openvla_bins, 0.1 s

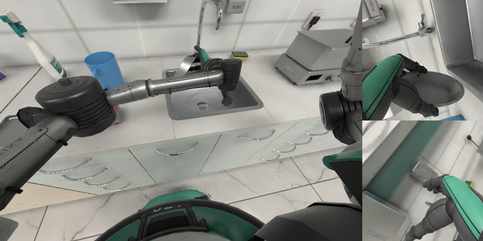R 134 -353 193, -60 -66 46, 80 -47 37, 96, tips 15 -12 123, 21 106 124, 4 106 125, -13 107 122, -28 104 102. L 19 -195 479, -79 -8 60, -45 74 -50, 75, tips 16 4 125, 26 -84 129, 3 -87 127, -14 -80 125, -37 -121 88. Camera 396, 2 -59 -80

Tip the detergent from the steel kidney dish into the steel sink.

128 128 128 128 128 128 255 128 128 128 128 128 128 128 128 128 128 128 128 128 128 128 124 127 130 123 139 120 157 128 128 128 128 128 128 128 128 128 128 128 128 128 128 128
